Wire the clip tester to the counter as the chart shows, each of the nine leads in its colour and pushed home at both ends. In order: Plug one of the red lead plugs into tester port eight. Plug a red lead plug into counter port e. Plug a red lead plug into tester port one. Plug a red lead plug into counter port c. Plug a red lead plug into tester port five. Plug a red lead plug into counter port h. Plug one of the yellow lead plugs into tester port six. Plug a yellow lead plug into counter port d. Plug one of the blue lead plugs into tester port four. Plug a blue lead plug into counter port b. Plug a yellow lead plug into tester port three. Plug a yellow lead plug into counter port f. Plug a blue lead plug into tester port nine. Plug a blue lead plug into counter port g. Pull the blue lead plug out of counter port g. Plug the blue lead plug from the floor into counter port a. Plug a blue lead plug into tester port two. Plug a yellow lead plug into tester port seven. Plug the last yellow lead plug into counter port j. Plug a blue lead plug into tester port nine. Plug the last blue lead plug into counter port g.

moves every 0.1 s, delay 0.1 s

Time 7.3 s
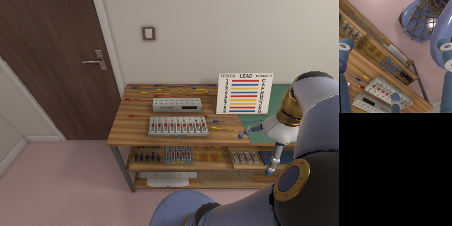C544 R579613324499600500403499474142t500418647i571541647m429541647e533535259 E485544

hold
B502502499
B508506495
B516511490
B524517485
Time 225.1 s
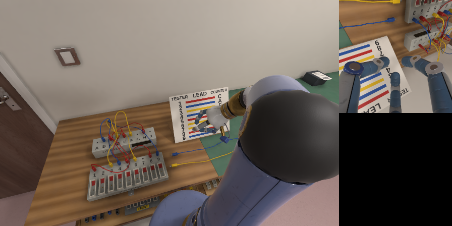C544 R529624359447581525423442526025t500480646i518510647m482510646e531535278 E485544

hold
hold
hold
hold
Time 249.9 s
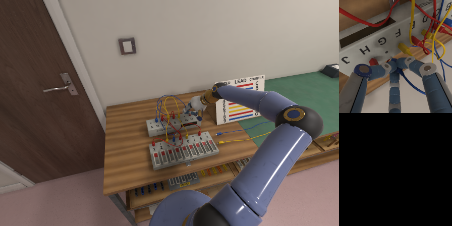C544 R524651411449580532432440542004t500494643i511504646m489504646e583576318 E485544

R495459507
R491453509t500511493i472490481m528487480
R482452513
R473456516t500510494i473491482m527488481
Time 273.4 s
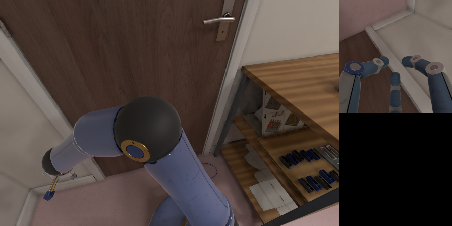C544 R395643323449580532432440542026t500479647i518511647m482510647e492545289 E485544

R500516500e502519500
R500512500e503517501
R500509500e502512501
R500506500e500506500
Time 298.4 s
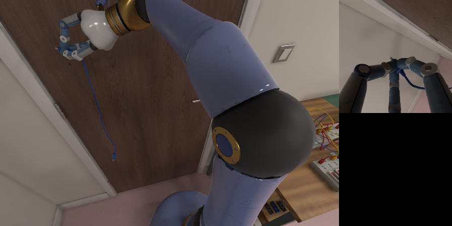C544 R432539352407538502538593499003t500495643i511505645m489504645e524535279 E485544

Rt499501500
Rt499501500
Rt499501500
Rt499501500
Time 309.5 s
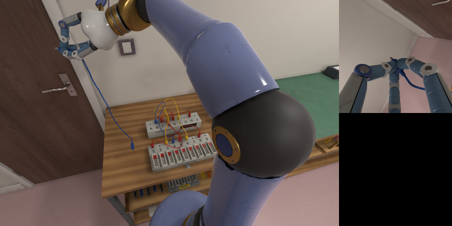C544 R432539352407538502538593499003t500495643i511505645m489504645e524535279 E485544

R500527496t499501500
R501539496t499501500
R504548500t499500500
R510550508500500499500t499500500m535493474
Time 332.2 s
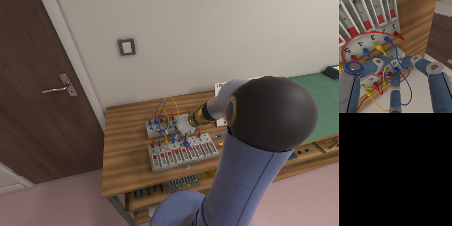C544 R501635363441577523437438547027t500479647i518511646m482511646e531536288 E485544

R522462504481518507500
R527470505480518507500
R531477505480518506500
R533484505480518506500
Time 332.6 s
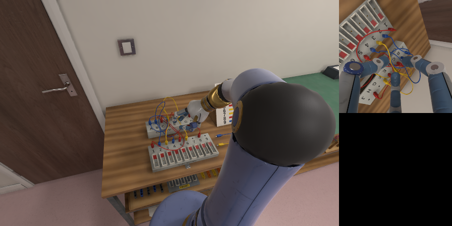C544 R511620364439577517460451577027t500479647i518511646m482511646e531535283 E485544

R535489506480518506500
R536494507480518505500
R535498506480518504500
R534501505479518504500
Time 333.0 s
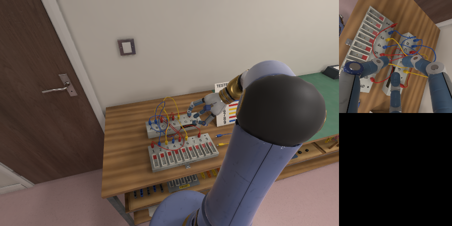C544 R527616367436577510487476596027t500479647i518511646m482511646e535537290 E485544

R535502505479519504500
R535505505480519503500
R534508505480518502500
R533510505479518502500
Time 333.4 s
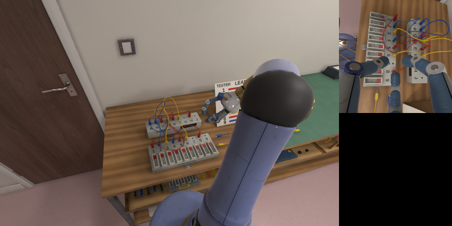C544 R542617369435576504515508599027t500479647i518511646m482511646e541541300 E485544

R532513505479518502500
R531517505479518502500
R530520504480518501500
R529524504480517501500
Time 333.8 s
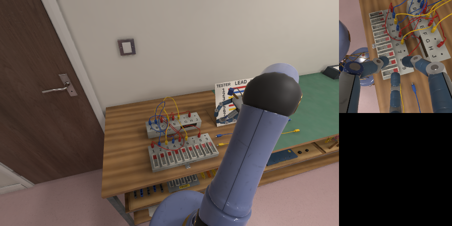C544 R556624370432574498540539583027t500479647i518511646m482511646e549548311 E485544

R527527504479517500500
R527530504479517499500
R526532504480517499500
R527536503480516499500
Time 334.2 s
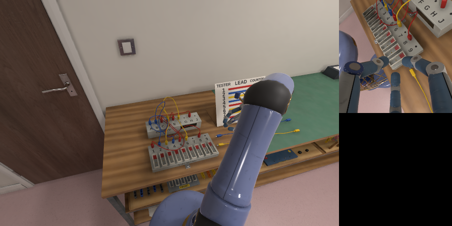C544 R569636372431572492558561554027t500479647i518511646m482511646e557559323 E485544

R526540504481515499500
R523541503484514499500
R518541502487511499500
R507536500491507499500
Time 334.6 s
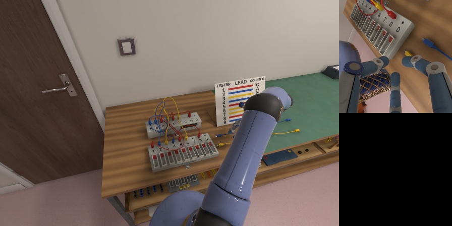C544 R579653373429569487566572521027t500479647i518511646m482511646e566575332 E485544

R497529499496504499500
R495516499
R498505500500500499500
R500500500
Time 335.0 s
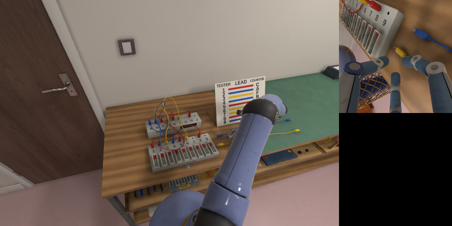C544 R579664373429569486568572513027t500479647i518511646m482511646e569583335 E485544

hold
R499500500
R491507501500499500500
R484514502
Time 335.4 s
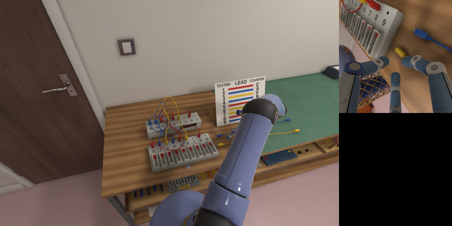C544 R579664373429569486568572513027t500479647i518511646m482511646e568583335 E485544

R484517502500499500500
R487517501500499500500
R491514500
R494510500
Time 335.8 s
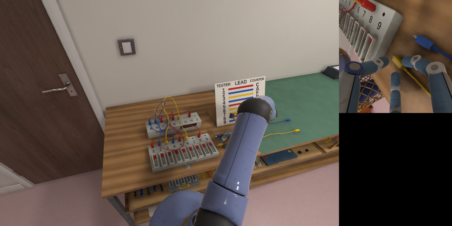C544 R572672374429569485568572514027t500479647i518511646m482511646e566584337 E485544

R498505500
hold
hold
Rt500503500i498499500m502499500
Rt500505500i496498500m504498500
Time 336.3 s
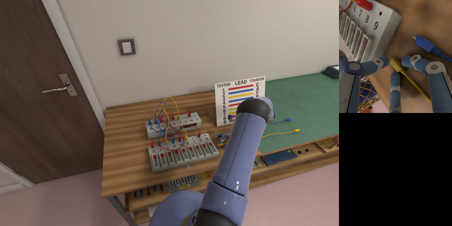C544 R571674374430569485568572514026t500479647i518510646m482510646e565585338 E485544

Rt500505500
R499500500t500505500i496498500m504498500
Rt500505500i496498500m504498500
R500500500t500505500i496498500m504498500
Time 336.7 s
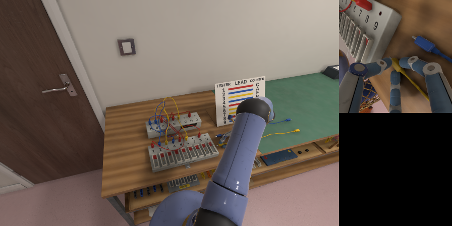C544 R571674374430569485568572514015t500485647i514508646m486508646e565585338 E485544

Rt500501500i499500500m501500500
Rt500505497i492496496m508496496
Rt500512492i482490488m518490488
Rt500519487i474486480m527485480
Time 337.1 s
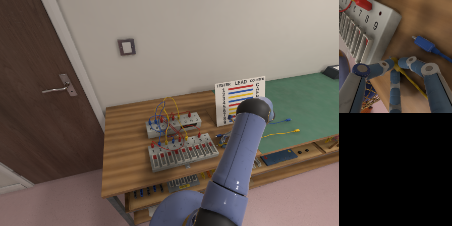C544 R571674374430569485568572514008t500491645i512506646m487506646e565585338 E485544

Rt500516489i472487479m528487479
Rt500513492
hold
Ri473489480
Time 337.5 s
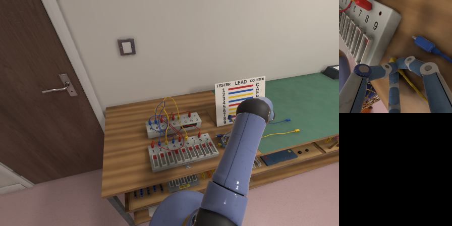C544 R571674374430569485568572514002t500496641i511503645m488503645e565585338 E485544

hold
Rt500511493m528489479
hold
R500498500
R500491500
R499481499501499500500
R498469499505496500500i472490480m529490479
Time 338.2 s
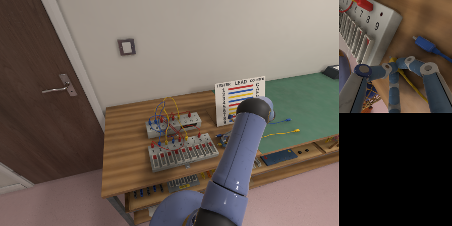C544 R571672374430569485568572514002t500496641i511503645m489503645e565584338 E485544

R497460500509492500500
R495456501514488501500
R494457501518485502500
R494460500520484501500
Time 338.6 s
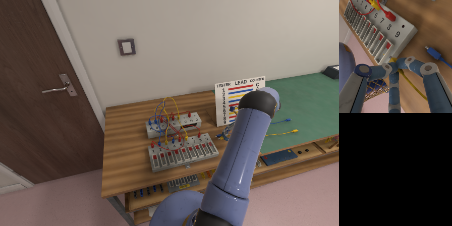C544 R570656374431571487565569532002t500496641i511503645m489504645e562572332 E485544

R494463500521483501500t500510494i471490479
R493465500521482501500
R494467501520482500500
R493469501520482500500m530490478
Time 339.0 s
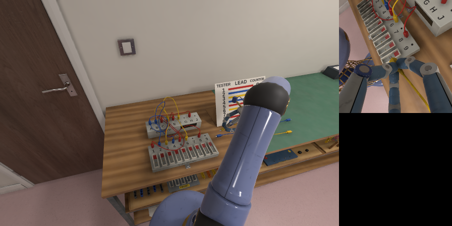C544 R567639374433574493552553567002t500496641i511504645m489504645e558561324 E485544

R492471501520482499500
R491472500520481499500
R489473501520481499500
R487475502520481498500
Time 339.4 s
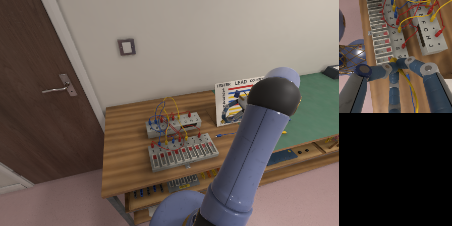C544 R564626374436577498530527591002t500496641i511504645m489504645e555553316 E485544

R484478501520481498500t500509495i470490478
R481482501519482498500
R477487503519482498500m531491477
R474494503519481497500
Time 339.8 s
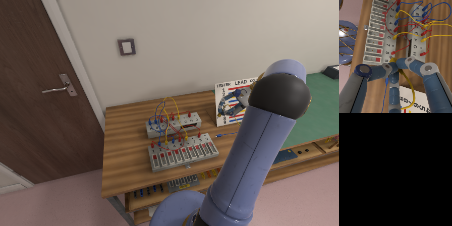C544 R557617375438578504502497600002t500496642i511504645m489504645e550547308 E485544

R474501502519481496500
R475509502518481496500
R477515502518481496500
R480521502519481495500t500508495
